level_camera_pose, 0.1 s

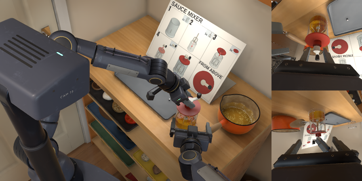R 201 914 620, 15 38 92, -99 0 16, 110. L 208 906 726, 61 79 10, -16 0 99, 45. Base. Camera 1065, 0 76 65, 100 0 0
R550728405515538592401500516110 L552727431561579510484500599045 B500500500

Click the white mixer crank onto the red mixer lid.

L551725431
